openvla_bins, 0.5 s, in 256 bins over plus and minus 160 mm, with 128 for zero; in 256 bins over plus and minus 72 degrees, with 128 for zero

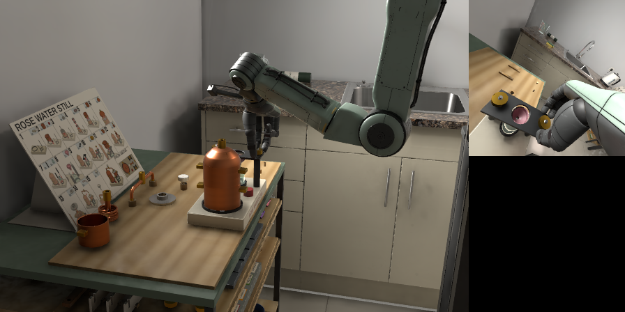R 61 -21 1528, 0 94 33, 39 -30 87, 34, tips 19 29 148, 31 82 150, 8 83 149, -13 48 76. Base. Camera 1504, 1 -94 -33

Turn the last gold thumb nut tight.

128 128 128 129 61 105 76 128 128 128 128 128 128 128 128 128 128 128 129 128 128 128
